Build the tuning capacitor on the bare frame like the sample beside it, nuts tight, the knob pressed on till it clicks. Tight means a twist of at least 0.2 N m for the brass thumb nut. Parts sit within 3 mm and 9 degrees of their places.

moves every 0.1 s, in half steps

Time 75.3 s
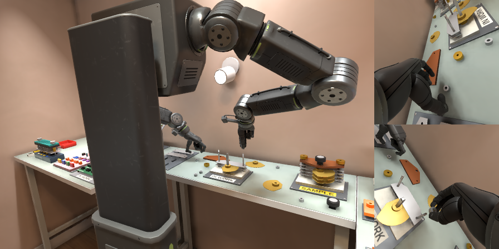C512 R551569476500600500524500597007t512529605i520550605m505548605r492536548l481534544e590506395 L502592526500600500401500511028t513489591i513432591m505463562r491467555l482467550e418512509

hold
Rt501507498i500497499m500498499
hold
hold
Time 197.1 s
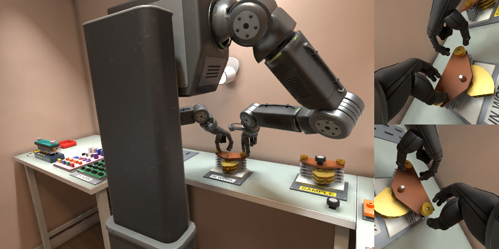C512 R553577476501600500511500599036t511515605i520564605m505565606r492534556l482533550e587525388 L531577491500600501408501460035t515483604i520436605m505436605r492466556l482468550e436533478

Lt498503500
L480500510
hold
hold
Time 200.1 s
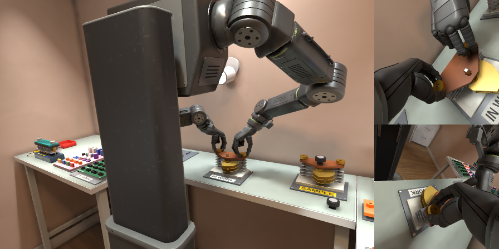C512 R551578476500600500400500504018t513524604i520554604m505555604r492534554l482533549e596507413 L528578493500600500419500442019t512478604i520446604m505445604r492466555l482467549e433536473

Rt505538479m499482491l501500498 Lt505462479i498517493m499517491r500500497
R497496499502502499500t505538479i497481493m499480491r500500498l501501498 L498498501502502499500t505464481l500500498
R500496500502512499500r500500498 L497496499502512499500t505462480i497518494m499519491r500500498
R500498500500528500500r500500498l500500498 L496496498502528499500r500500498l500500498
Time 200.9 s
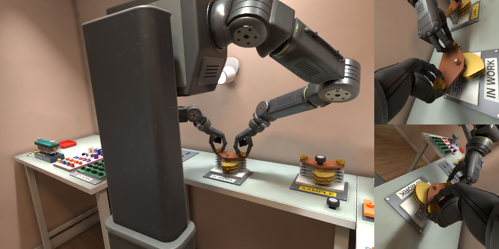C512 R551578476501600499412502547015t513526604i522555605m503553604r492534550l482534545e600506405 L527578493500600501401500483014t511474603i525448604m505445605r492466550l482467545e430528485

R500498493503626501500i495478491r500501498l500501499 L496498498498626501500m500520490r500500498
R499498494503628501500 L496498500498626501500
R500498496503630501500 L497498502498626501500t512467482m499523489r500499499l500499499
R501498497504632500500 L499496503499628498500
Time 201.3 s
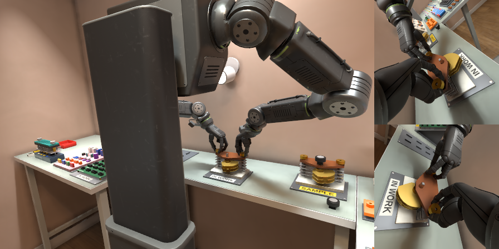C512 R551578475500600498471501596016t510527603i520555605m503555604r492534548l482535543e597514393 L526578494500600501419499559012t510472603i526449604m502445605r492466548l482465543e436517498

R502498499503632498500m502480490r500501499l500501499 L500496500497630499500t510467481i491519491m505521488
R503496498503626498500 L499496498497624499500m501522488r499499499e609466527
R503496498502592496500 L498496497498590501500t509468482i490520490
R505496497501552497500
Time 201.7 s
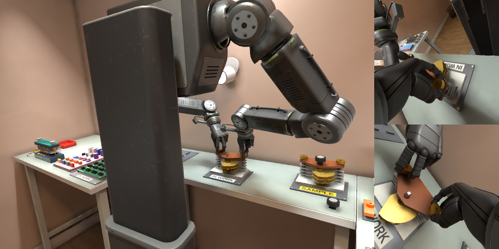C512 R551578475500600500533500594013t508527603i520555605m499551603r492535547l482536543e583528388 L527578494501600499469501595013t511472603i525448604m502446605r491465547l482465543e452513502

Ri496477490r499501500
Ri497476489m504489494
Lt508470484i492521490m502518490r500499499
Rt508529486i495478491m504495498r500501499 Lt508467481i492523489m502520489
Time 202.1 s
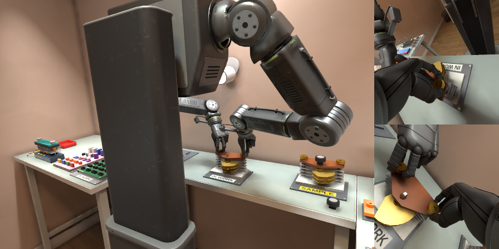C512 R552578475500600500538500592012t510527603i516557605m503547602r491536547l482536543e581530388 L527578494500600500473500596013t513473603i523447605m500448604r491464547l482465543e454512503

Rt507526488i500478492m503496499
Rt507530485i502477491m502495498 Lt507466480m504520488
R491496501500500500500t506535480i499474489m500493497 L493494497m501518490
R488496500
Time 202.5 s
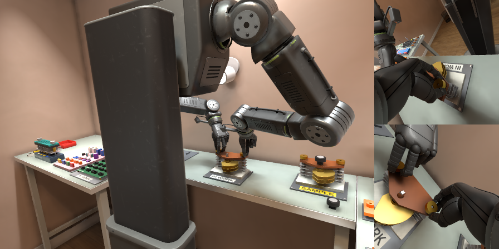C512 R552578475501600500539500592011t513528603i520557605m505547602r491537546l482536542e581529388 L527578494500600500473500596014t516475603i521446605m502449604r491464547l482465543e455512503

Rt506537479i496470487m499492497 Lt504466482i495523489
Rt508534481i494472488m500495499 Lt503466482m504516490
Rt510529485i493475490m500498500 Lt503464480i496524488m504517489
Rt511524489i496478492m500501501 Li493524488m503516490
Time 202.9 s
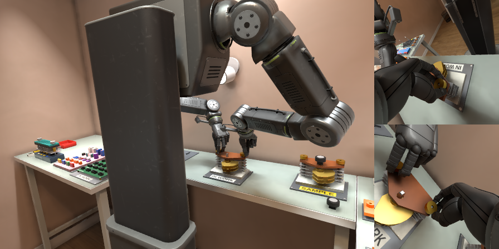C512 R553578475501600500539500592006t508531602i521556606m505543602r491537546l482536542e581530388 L528578494500600500473500596016t516475604i522446605m505449604r491464547l482465543e455512503

Rt510520492i497481493m500504502 Lt502465481m500514493
Rt506511496i497489497m500502501 L491494496500496500500t501478492i497515495m500508497
Rt500501500i501498500m500499500 L493494493500484500500t500498500i501502500m500501500
R488498503500488500500t500500499i501500500m500500499 L496496490500474500500t501501500i501500500m500500499e480498503
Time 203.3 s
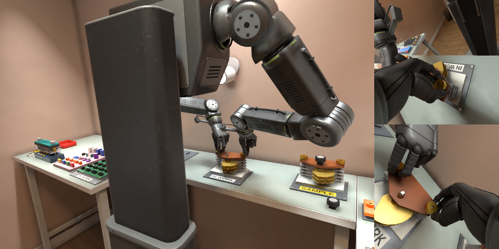C512 R552578475501600500539500592009t508529603i520558606m504544603r491537546l482536542e581530388 L528578493500600500469500595018t514478605i523446605m504447605r491464547l482465543e454512503

R486498508500466500500t500499500i501501500m500501500 L496496490500466500500t501501499i501498499m500499499
R487498510500438500500t501499499i501502499m500503500 L497498495500452500500t502500499i500497500m500498499
R486496511499410503500t501499500m500504501e567440517 L496498498500426500500t502499499i500496500m500498500
R484496508499392503500t503491500i500507499m501515502r500499501l500499501e576424528 L496500500499400498500t501503500i499493501m500493501r500500501l500500501
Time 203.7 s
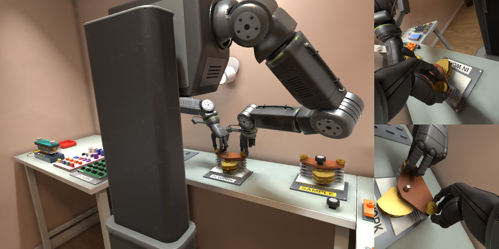C512 R553578476501600499505501600012t507527603i520559605m504544601r491537546l482536542e587525388 L528578492499600500441499581026t514482604i523443605m505445604r491464547l482465543e448512503

R483496503499382503500t505488501i500507500m502522503r500498505l501498503 L496500500501384497500t500502500i498495500m501493501r500502505l500501503
R483496499501380502500t506487501i500504500m502524503r500499504l500499503 L496498500501378497500t499502500r500501504
R494496499500382500500t505492501i500499500m502514502r500499506l500499505 L496496498500378496500t498500500i498499500r500501506l501502505
R504496500501400502500t502505501i500495500m500499501r500499506l500499505 L501494497500394496500t498494500i499505500m500504500r500501505l501501505
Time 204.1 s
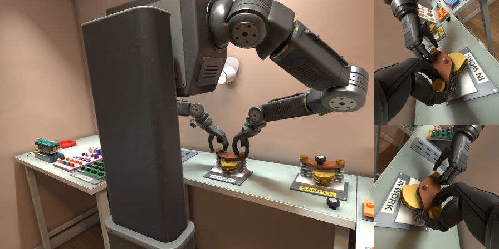C512 R549578476501600499442502581040t513514604i520564605m506568605r492535552l482534547e598511396 L527578493499600500404499527033t513484604i520438605m505439605r492465552l482467547e435514501

R508496502501434502500t500507501m500497501 L505496497500430496500t499495500i499505500
Rt499506500i500495500m499495500 L504496500t500495500i500505500l500500502
Rt499500500i500495500m500495500 Lt500496500i500505500m500504500
Ri500495500m500495500 Lt500501500i500505500m500504500
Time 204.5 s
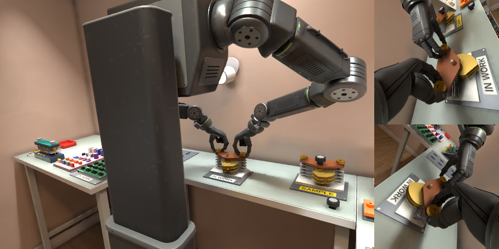C512 R551578476500600500426500567028t513519605i520558605m505561605r492534556l482533550e601505402 L528577493500600500400500505023t512480605i520445605m505444605r492466555l482467550e432518497

Ri500495500m500495500 Li500505500m500504500
Ri500495500m500495500 Lm500499500
Ri500495500m500495500 Lt502480495i498508497m500508497r500500499l500500499
Ri499499500m500495500 Lt505461483i497518492m499517491r500500498l501500498
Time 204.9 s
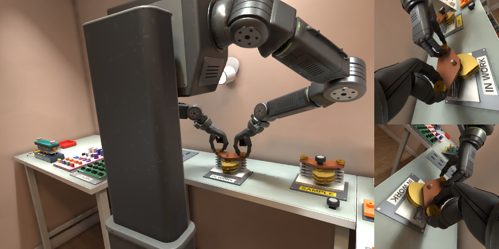C512 R551578477500600500426500567024t513518605i521554606m505556605r492534556l482533550e601505402 L528577493500600500400500505021t513480604i520448605m505446605r492466555l482467550e432518497

Ri499500500m500495500 Lt506457477i496521490m499520489
Rm500495500 Lt504463482i497518492m499517491r500500498l501500498
Rt500502500i500498500m500499500 Li495518492m500518491r500500498l501500498
R501500497t501517495i499491497m499493496r500500498l501500499 Lt501462479i493515493m501522489r500500498
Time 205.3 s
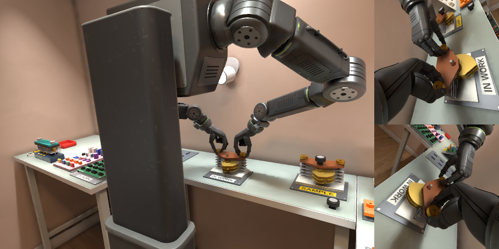C512 R550578476500600500426500567023t513518605i520554606m506553606r492534556l482533550e601505402 L527578492500600500400500505014t516475604i522452604m505446605r492466553l483467548e431518496

Rt503532488i498483494m499486492l501500498 Lt502459474i494519490m499524486r500500498l500500498
Rt505538482i497479491m499482490r500500497 Lt504455469i495521488m498527484r500500498l500500498
Rt506540479i496477489m499479488l500500498 Lt500460471i499523487r500500498
R499498498500506500500t507542475i493475487m499477486r500500498l500500498 L492498510500504500500t499472478i496521489m499525486r500500498l500500498
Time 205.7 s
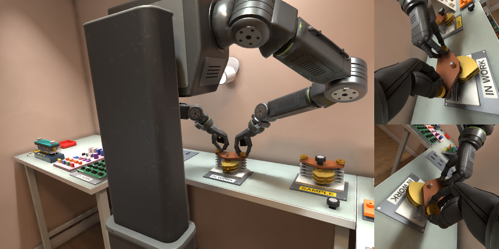C512 R551578476500600500426500568015t512524604i525552605m504552605r492534553l482533548e601505402 L529578492500600500400500505000t523457597i519455602m504452603r492467550l482467545e432518496

R500498496500516500500t509544470i490473485m499475484r500500498 L485498507500514500500t498473478r500499498
R501498494500534500500m499475485r500500498l501501498 L480498506500532500500t498472478i496522489m499522486l500499499
R502498492499552498500i492471484r500500498 L479498504501552502500t497472476i495523488m499524485r500499499l500499499
R502498492499568498500t509543471r500500498l500500498 L479500504501566502500t496476480i495525486r500499499
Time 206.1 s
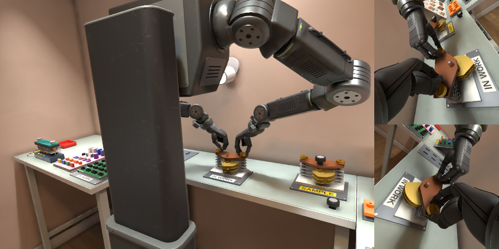C512 R551578476499600500437500578015t511525603i522554606m505553605r492534551l483534545e601507399 L529577492501600499402501520000t526451595i519454604m505452605r492466548l482466544e433515499

R502498492501576497500 L479500504501574502500m498526483l500499499
R501498494501572497500i493469483m499474483r500500498l500500498 L482500504501568502500i494528484
R501498494501550497500 L482500504501546502500t495477480m498526482r499499499
L483500506501524502500i494529484
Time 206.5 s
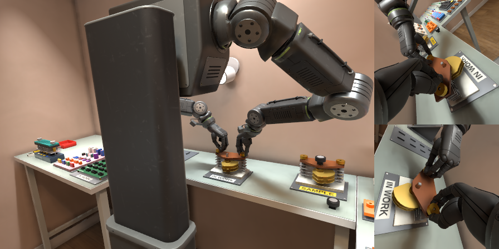C512 R551578476500600500470500595015t511525603i522554606m505553605r492534549l482534543e596515392 L528577492501600500416501554000t526449595i519453605m505453605r492465547l482465543e438511503

hold
Rt510542472r500501499l500501500 Lt494480483i494527485m498525483r500499499l500499499
L481502507t493486489i495523487m498522486r500499498l500499498
Lt492492495i496519490m499518489
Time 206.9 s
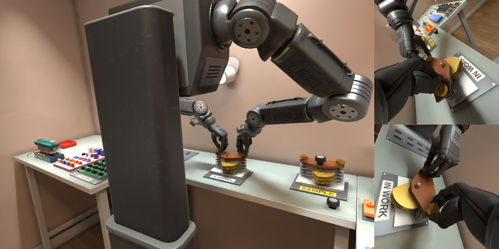C512 R551578476500600500474499596015t512525603i521554606m505553605r492534548l482535543e596516391 L528577492501600499418501558000t527450596i520453605m505453606r491464546l481464542e439511503

Lt490499500i496514493m499515492r500499498
R494498499500500500500 L494498499500500500500t489506503i497509495m499511494r500499498l500499499
Ri494468482m499474484r499501499 L497498499t489513506i499506498m500508497
Lt492518507i504504499m500505498r500499501l500500501
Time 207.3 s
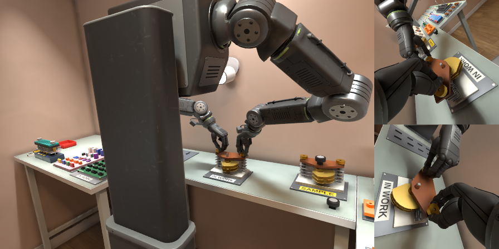C512 R551578476500600501473499596015t511525603i521554606m505552605r492535547l482535543e596516392 L529577492501600499418501558000t523454598i516453605m505453606r491463544l481463540e439511503

Li502503500r500501503l501502503
Lr500501504l501502504
Lt492502501i499509497m500511495r500502504l501502504
Rt511543471m499475484r500501500 Lt495484489i497519490m499520488
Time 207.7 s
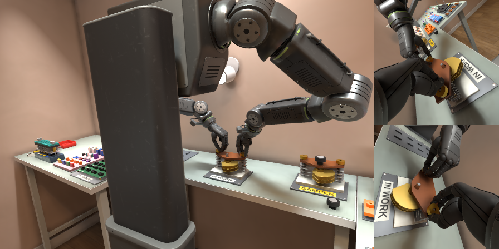C512 R551578476500600501473499596015t511525603i521554606m505552605r491535547l482535543e596516391 L529577492501600499418501558000t524455598i517454605m506453606r492465549l482466545e440511503

R496496498t506528488i496481492m500485492 Lt496484490m499518489
R496492498t500503500i500498500m500498500r500499500 L492494503t495497499i499510495m499509494r500500502l500500501
R496488498t499499500i500501500m500501500r500499500 L489490502t490512506i498497500m500497499r500500503l500501503
R496484498t500499500i500501500m499501500 L490484504t489524507i498487501m501488500r500501503l500500503
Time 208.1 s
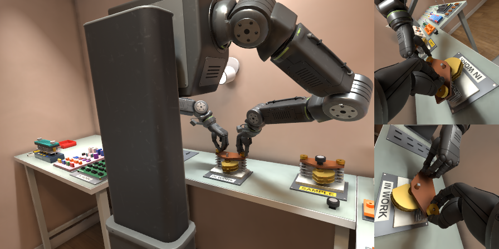C512 R551577476500600500473499596020t511523604i521556606m505555606r491535547l482535543e596515391 L529576492501600499418501558000t525457599i519453605m505452605r492465552l482467547e440511503

R497482499t500501499i500499499m500499499 L492482503t489519507i501493501m500493500r500500502
R497482499t500500499i500500499m500499499 L495482503t490522505i501490500m500490499r500500502l500500501
R498484501t501494499i500505499m500505499r500500501l500500501 L498486501t489513502i501497500m500497500r500500502l500500501
R500488500t501490501i499510500m500511500r500498502 L500488500t494511500i500493500m500493500
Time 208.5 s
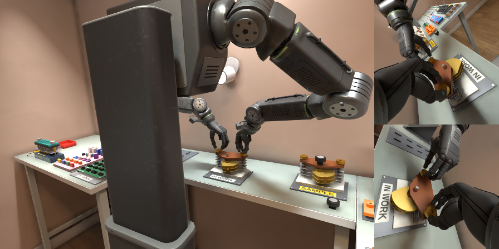C512 R551575476500600500473500596025t511520603i521558605m505557605r491535548l482535544e596515392 L528574492501600499418501557023t512479604i520444605m505443605r492466554l482467549e439510504

R499492498t501492501i499508500m500510500r500499505l500499504 L497494499t498508500i500492500m500492501
R497494499499500498500m501505500l500499503 L492500505502500499500i500492500r500500501l501501501
R496498500r500500503 L490506506503500501500m500496500
R497506502r500500502l501499503 L492512505t501501500
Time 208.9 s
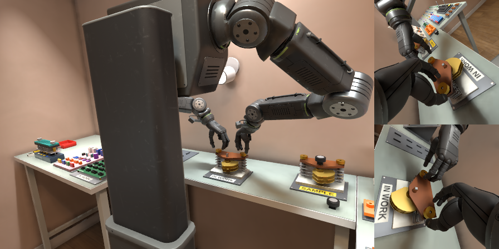C512 R550574476500600500473500596038t512514604i520565605m505565605r491534552l482534547e597514392 L527574493501600500418501558038t512486604i520436605m505436605r492466555l482467550e438510504

R498514501499500498500r500500502 L495516503
R499518498 L497518499
R499516498r500500502l500500501 L499518498
R498514497l500500501 L499514498
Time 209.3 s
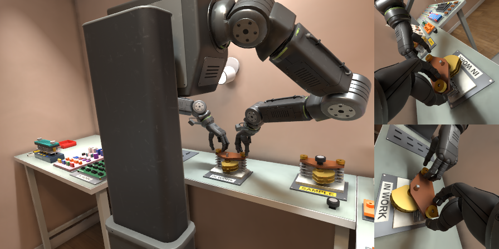C512 R551576476501600499474501596038t512514604i520565605m506565605r491534554l482533549e596515392 L527577493500600500418500557038t512486604i520435605m505436605r492466555l482467550e438511504

R499510498 L499510498
hold
hold
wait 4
R499498498 L500500500
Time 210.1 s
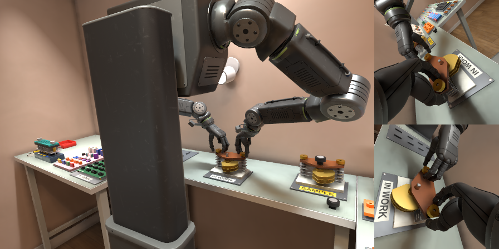C512 R551578476501600500473501596038t512514604i520565605m506565605r491534555l482533550e595516392 L527578493500600500418500558038t513486604i520435605m505436605r492466555l482467550e439511503

hold
hold
hold
hold
Le499512491
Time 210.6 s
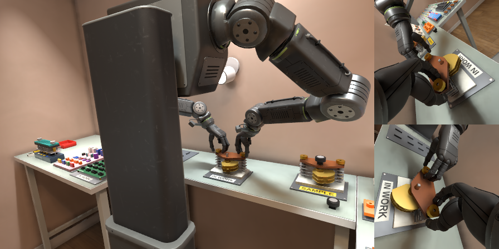C512 R551578476501600500474501596038t512514604i520565605m506565605r491534555l482533550e595516392 L527578494500600500418500557038t513486604i520435605m505436605r492466555l482467550e439512503

Le496528479
Le494540468
Le496544463
hold
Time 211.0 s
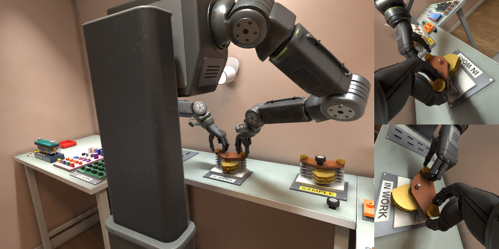C512 R551578476501600500474501596038t512514604i520565605m506565605r491534555l482533550e595516392 L527578494500600500418500558038t513486604i520435605m505436605r492466555l482467550e438517499

hold
hold
hold
hold
R499500498500488500500t501503500i500499500m500499500 L501498494500488500500t500497500i500501500m500501500
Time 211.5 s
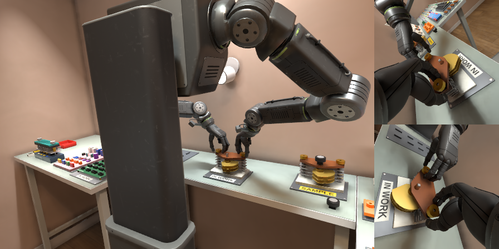C512 R551578476501600500473501596038t512514604i520565605m506565605r491534555l482533550e595516392 L527578494500600500418500557038t513486604i520435605m505436605r492466555l482467550e438519497

R499500498500476500500t501511499i499495500m500495499r500500499l500500499 L503496493500474500500t501491499i499504500m500504499r500500499l500500499
R499500498500466500500t501503500i500498500m500498500r500501500l501500500 L504496495499464498500t500497500i500501500m500501500r500501500l500499500
R499498498500462500500t500499500m500500501l501500500 L503496498499460498500t500502500
R500498500500460500500t500495501i500502500m500502501r500500501l500500501 L501498497499460498500r500500501l500500501
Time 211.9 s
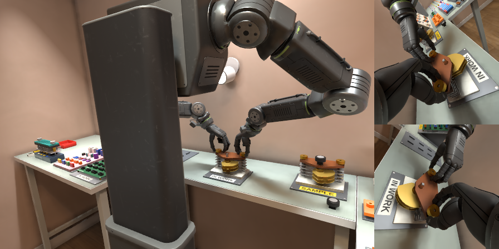C512 R550578476501600500456501590032t513518604i520562605m506563605r492534555l483533550e598513395 L528578493501600500409500541033t513483604i520437605m505437605r492467555l482467550e435520496

R500498500500460500500 L499500498500460500500
R499498498500462500500 L499500498502460499500t500501500
R499498498500462500500 L499498498502460499500
R498498497498462501500t500501500 L499498498502460499500
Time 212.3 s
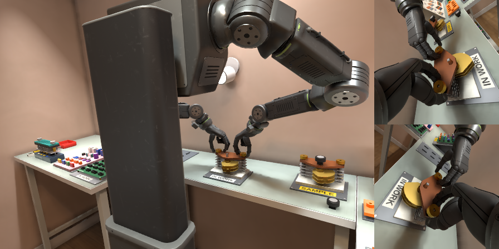C512 R551578476501600500439501580036t513515605i520563605m506563606r492534556l482533550e600508399 L528578493501600500402500522035t513485604i520436605m505437605r492466556l482467550e432522493

R499498498498462501500t500504500i500498500m500496500 L499498498500462500500t500497500i500503500m500503500
R499498498500474500500t500506500i500495500m500494500 L499498498500474500500t500495500i500505500m500505500
L499500498500486500500
R497500499500494500500t500505500i500495500m500494500 Lt500496500i500505500m500505500
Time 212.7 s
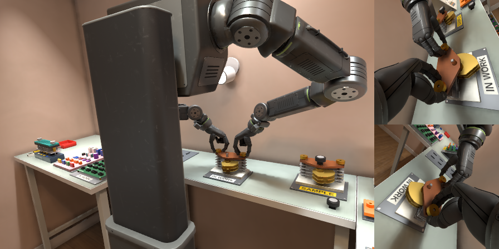C512 R551578476501600500427501568026t513520605i520559605m506558606r492534556l482533550e601505402 L528578493501600500400500504027t513481604i520441605m505441605r492466556l482467550e431524490

Rt500505500i500495500m500494500 Lt500501500i500505500m500505500
Rt499500500m500494500 Li500505500m500505500
Ri500495500 Li500505500m500505500
R499498498i500495500m500499499 Li500505500m500505500
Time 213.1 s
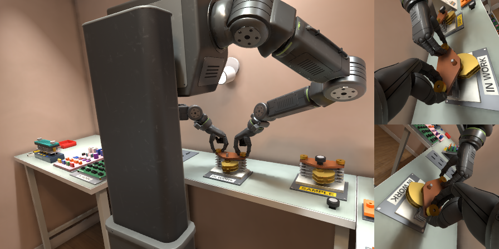C512 R551578476501600500426501568022t513519605i520555606m506554606r492534556l482533550e601505402 L528578493501600500400501504023t513482604i520446605m505446606r492466556l482467550e431524490

Rt500504499i500499500m500497499 Li500503500m500500499
Rt502525493i499491497m499488495r500500498l500500498 Lt501483496i499507497m500507496r500500498l500500499
Rt505541480i497482492m498479489l501500498 Lt503468489i497514494m499514493l501500498
Ri497481492r500500497 Lt504462483i497519492m499518491r500500497
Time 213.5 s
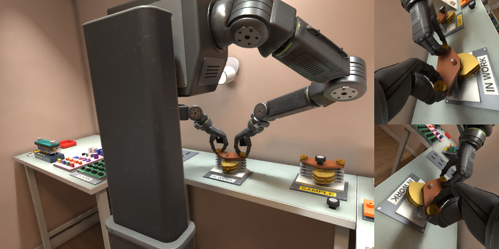C512 R551578476501600499426501568018t514523605i520553605m507553606r492534554l482533549e601505402 L528578493500600501400500504018t512479604i520448605m505448604r492466554l482467549e431524490

R499498498500502500500i497480491m498478488l501501498 L497498499500502500500i497519492l501500498
R501498497500512500500i497481492r500500498l501500498 L496498498500512500500t505463482i496521491m499519491r500500498l500500498
R504498495500526500500i497481492r500500498 L493498497500526500500t506461480m498520490r500500498l500500498
R506500494502546499500t504540478i497480491m498477487r500500498l500500498 L491498496500546500500t506464482i494519492m498519490r500500498l500500498
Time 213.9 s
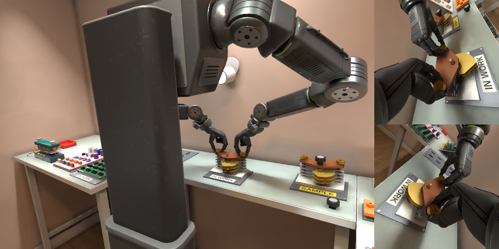C512 R551578476501600499432501573017t512524604i519554605m505554606r492534552l483533547e601505401 L527578493501600500401501513016t512477604i521448605m503448605r492466552l482467547e431523491

R506500494502562499500t506543474i498477489m499474485r500500498l500500498 L490500499500562500500t506463480i495522490m500521488r500500498l500500498
R506500494502574499500t508546469i496475487m498471482r500500498 L493500500500572500500t506460477i495525488m500524486r500500498
R506498494502580499500t510547468i495474487m497469481r500500498l500500498 L493500500501578502500t507458473i493527486m499527484r500500498l500499498
R506498494502582499500m498469480r500501498 L494500499501580502500t507457471i492528484m499528482r500500498
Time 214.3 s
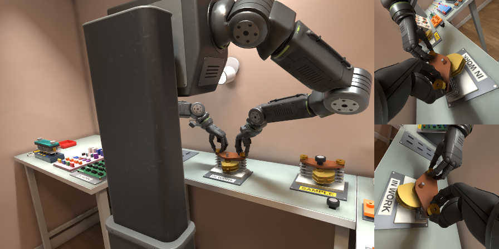C512 R551578476500600499465501594015t509526603i523553605m505554606r492533549l482533544e598512394 L527578493501600500413501550015t513475603i522447605m504447605r492466549l482467545e435519497

R503498493502584499500t512545468i494473486l500501499e458556470 L494500501501580502500r500499498l500499498
R501498494501584497500 L494498501501582502500i493529484
R502498496501580497500 L494498501501578502500
R502498496501558497500t515543469i492472485m499469480r500501499l500501499 L496498500501556502500
